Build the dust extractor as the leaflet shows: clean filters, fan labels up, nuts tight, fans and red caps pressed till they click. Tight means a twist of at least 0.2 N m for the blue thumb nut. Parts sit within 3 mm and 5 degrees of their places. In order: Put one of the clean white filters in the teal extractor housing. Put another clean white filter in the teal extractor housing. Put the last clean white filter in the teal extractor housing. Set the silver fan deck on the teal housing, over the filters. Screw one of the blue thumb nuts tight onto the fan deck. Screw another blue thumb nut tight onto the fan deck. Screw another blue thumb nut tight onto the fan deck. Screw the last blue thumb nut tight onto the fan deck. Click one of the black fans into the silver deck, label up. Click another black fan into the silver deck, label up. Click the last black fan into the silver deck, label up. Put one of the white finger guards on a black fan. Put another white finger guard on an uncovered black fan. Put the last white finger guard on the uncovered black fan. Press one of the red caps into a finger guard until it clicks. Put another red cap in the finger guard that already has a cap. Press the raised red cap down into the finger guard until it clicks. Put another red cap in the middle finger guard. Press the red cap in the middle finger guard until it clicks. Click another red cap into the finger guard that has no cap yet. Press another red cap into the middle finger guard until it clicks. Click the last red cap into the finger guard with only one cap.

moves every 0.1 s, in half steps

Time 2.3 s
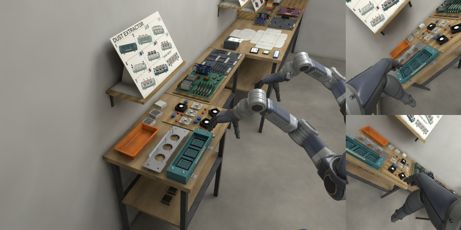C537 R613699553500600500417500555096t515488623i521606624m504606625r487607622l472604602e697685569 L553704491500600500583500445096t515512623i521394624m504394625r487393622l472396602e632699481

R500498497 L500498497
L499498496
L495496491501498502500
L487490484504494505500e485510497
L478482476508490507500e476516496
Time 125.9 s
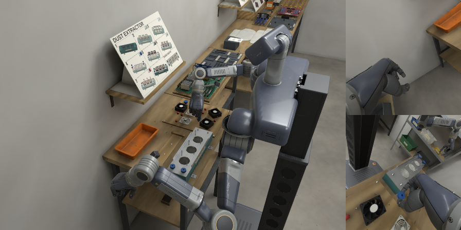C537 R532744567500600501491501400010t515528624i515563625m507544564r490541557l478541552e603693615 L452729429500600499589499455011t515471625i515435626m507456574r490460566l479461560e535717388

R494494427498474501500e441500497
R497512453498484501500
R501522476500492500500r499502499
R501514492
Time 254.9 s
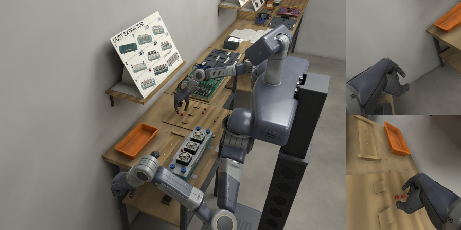C537 R509757606500600499405500468021t515522625i515572625m506543574r490540566l479539559e609691615 L452729429500600499589499455011t515471625i515435626m507456574r490460566l479461560e535717388

hold
hold
R503502497t500505500i500496500
R505506496500502500500t500506500
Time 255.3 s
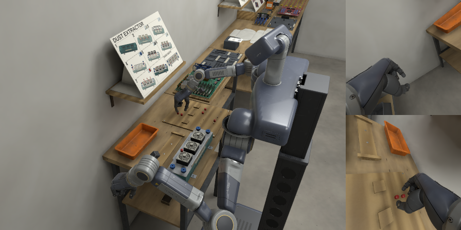C537 R509758606500600500405500468018t515524625i515570625m506543574r490540566l479539559e609691615 L452729429500600499589499455011t515471625i515435626m507456574r490460566l479461560e535717388

R504512499i500496500
R503518500t500505500i500495500
R502520499t500505500
R502518499i500495500
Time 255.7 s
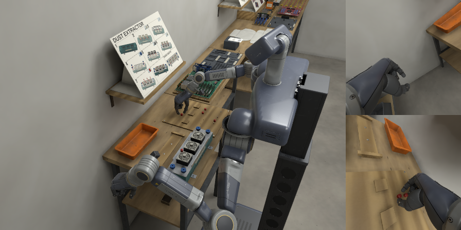C537 R509762606500600500405500469009t515531625i515565625m506543574r490540566l479539559e609694615 L452729429500600499589499455011t515471625i515435626m507456574r490460566l479461560e535717388

R502514499t500505500i500495500
R502510499t500505500i500495500
Rt499505500i500495500
Rt500505500i501495500
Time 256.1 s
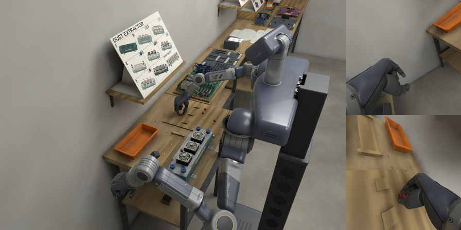C537 R509763606500600500405500469002t515535625i515560626m506543574r490540566l479539559e609695614 L452729429500600499589499455011t515471625i515435626m507456574r490460566l479461560e535717388

Rt500503499i500497499
Rt501507497i501493497m500500499r500500499l500500499
Rt501512495i502489495m500500497r500500497l501500497
Ri502488496
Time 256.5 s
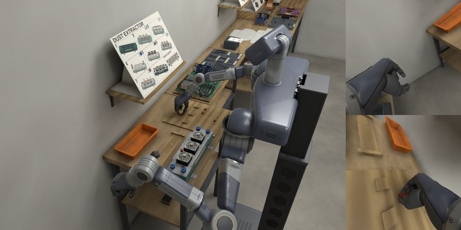C537 R509763606500600500405500469000t515536624i516559625m506544572r490540564l479539557e609695614 L452729429500600499589499455011t515471625i515435626m507456574r490460566l479461560e535717388

Rm500500497r500500497
Rm500500497r500500497l500500498
R502496499m500500497l500500498
R502484496m500500497r500500497l500500498e500486503
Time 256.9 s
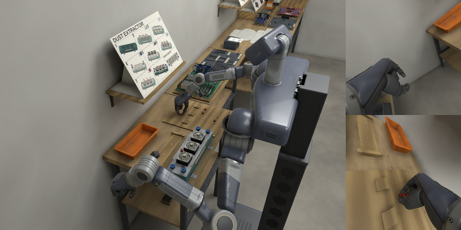C537 R509763606500600500405500469000t515536624i516559625m507544569r490540561l479540555e609695614 L452729429500600499589499455011t515471625i515435626m507456574r490460566l479461560e535717388

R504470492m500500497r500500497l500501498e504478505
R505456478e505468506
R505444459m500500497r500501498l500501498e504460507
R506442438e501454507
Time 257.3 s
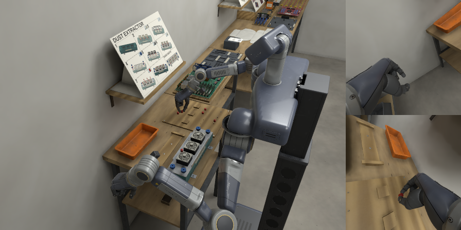C537 R510753599500600500405500469000t515536624i516559625m507544565r490540558l479541553e610688616 L452729429500600499589499455011t515471625i515435626m507456574r490460566l479461560e535717388

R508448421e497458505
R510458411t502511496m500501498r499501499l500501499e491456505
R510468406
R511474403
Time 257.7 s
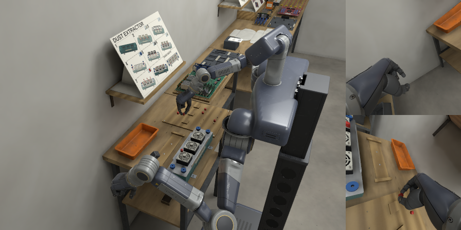C537 R512744579500600500405500469001t516536624i516559625m507545563r490541557l478542552e608678617 L452729429500600499589499455011t515471625i515435626m507456574r490460566l479461560e535717388

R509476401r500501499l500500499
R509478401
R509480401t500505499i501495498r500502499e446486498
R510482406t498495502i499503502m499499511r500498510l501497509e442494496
